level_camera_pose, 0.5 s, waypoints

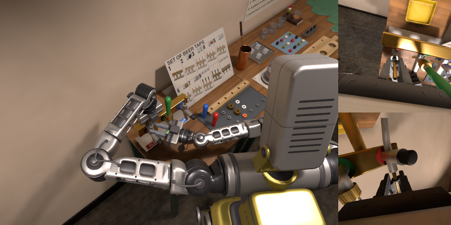R -89 869 516, -95 0 31, -31 0 -95, 26. L -101 844 521, 0 100 0, 77 0 64, 22. Base. Camera 1052, -2 82 57, 100 3 0
R478717379405500531469500405026 L475711380500600500577500564022 B500500500

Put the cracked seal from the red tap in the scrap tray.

R476717380 L475711380500600500577500564000
